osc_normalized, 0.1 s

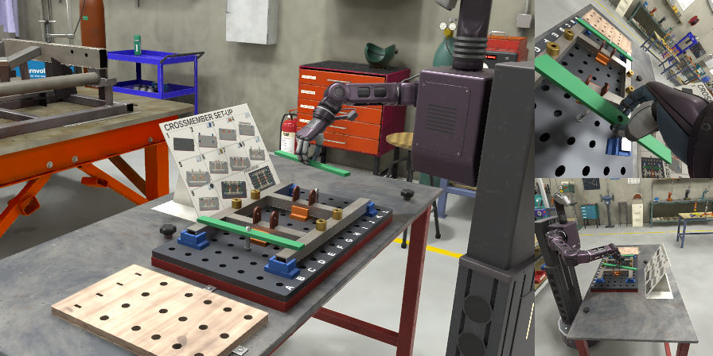R 503 -30 150, 0 0 -100, 8 100 0, 19, tips 11 23 104, 19 54 105, 5 55 105, -8 36 47, -18 35 43. Base. Camera -544 1111 588, 70 -65 -31, -68 -74 3

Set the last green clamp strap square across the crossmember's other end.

[-0.037, 0.007, -0.008, 0.002, -0.004, 0.088, 0.89, 0.000, 0.000, 0.000, 0.000, 0.000, 0.000, 0.000, 0.000, 0.000, 0.000, 0.000, 0.000, 0.000, 0.000, 0.000, 0.000, 0.000, 0.000]
